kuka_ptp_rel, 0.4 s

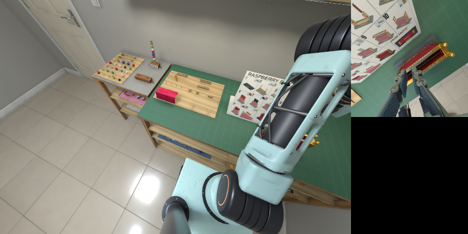R joints -2 47 -52 88 40 65 144, 498 -288 204, 1 0 -100, -39 -92 -1, 14. Torso joints 400. Base. Camera -17 163 721, 47 21 -85, 40 -91 0

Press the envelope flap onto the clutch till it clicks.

PTP_REL {A1 -11.35, A2 -8.00, A3 5.72, A4 11.01, A5 -6.33, A6 -8.41, A7 -19.13}
